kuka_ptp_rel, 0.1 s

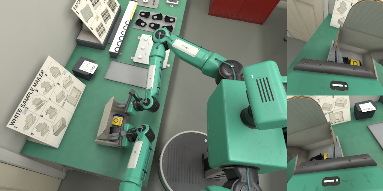R joints 80 39 -103 125 13 -89 106, 594 -148 131, 85 -11 -51, -15 -99 -4, 2. L joints 90 21 -113 117 21 -87 115, 604 34 130, 86 2 -52, 4 -100 3, 2. Torso joints 619. Base. Camera 426 306 1143, 3 -47 -88, -99 -11 2

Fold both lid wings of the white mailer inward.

R: PTP_REL {A1 -1.09, A2 0.01, A3 -2.28, A4 0.03, A5 -6.32, A6 -0.58, A7 1.25}
R: GRIP(0.4)
L: PTP_REL {A1 -0.87, A2 -0.28, A3 -2.35, A4 0.38, A5 -5.59, A6 -1.52, A7 1.67}
L: GRIP(0.2)
SET_torso({t1 -1.0})
